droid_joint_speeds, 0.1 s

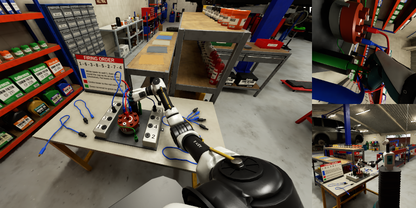R joints 41 18 74 79 -80 -129, 658 -184 166, 81 36 -46, -37 93 8, 2, tips 14 35 105, 18 59 107, 7 45 63, -10 43 56, -22 42 51. Torso joints 365. Base. Head -30 42. Camera 73 -44 652, 63 -37 -69, -50 -87 1

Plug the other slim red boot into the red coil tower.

[0.01, -0.04, 0.17, -0.16, -0.05, 0.12, 1.00, 0.000, 0.000, 0.000, 0.000, 0.000, 0.000, 0.000, 0.000, 0.000, 0.000, 0.000, 0.000, 0.000, 0.000, 0.000, 0.000, 0.000, 0.000, 0.00, 0.00, 0.00]
